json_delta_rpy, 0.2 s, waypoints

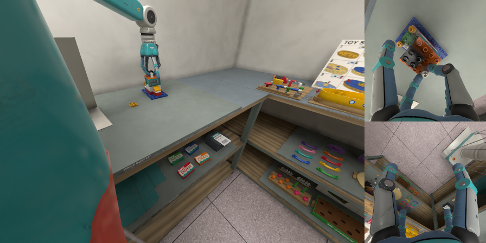R 456 -360 299, 0 0 -100, 1 100 0, 126, tips 0 -73 123, 72 0 123, 0 72 123, -72 0 123. L 412 672 130, -2 2 -100, 100 -9 -2, 19, tips 0 15 123, 76 0 122, 0 -17 123, -76 0 121. Base. Head 52 34. Camera 131 69 275, 51 65 -57, 78 -62 0

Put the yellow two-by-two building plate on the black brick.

{"right": {"position": {"x": -0.3, "y": -0.1, "z": 0.0}, "thumb": {"thumb_x": 0.0, "thumb_y": 0.1, "thumb_z": 0.0}, "index": {"index_x": -0.1, "index_y": 0.0, "index_z": 0.0}, "middle": {"middle_x": 0.0, "middle_y": -0.1, "middle_z": 0.1}, "ring": {"ring_x": 0.1, "ring_y": 0.0, "ring_z": 0.0}}, "left": {"position": {"x": -0.2, "y": 0.1, "z": 0.1}, "grip": 0.19, "thumb": {"thumb_x": 0.0, "thumb_y": 3.1, "thumb_z": 0.3}, "index": {"index_x": 12.1, "index_y": 0.0, "index_z": -7.3}, "middle": {"middle_x": 0.0, "middle_y": -1.3, "middle_z": 0.1}, "ring": {"ring_x": -13.8, "ring_y": 0.0, "ring_z": -7.9}}, "base": {"forward": -0.2, "left": 0.0, "turn_left": 0.0}, "head": {"pan": -0.1, "tilt": 0.0}}
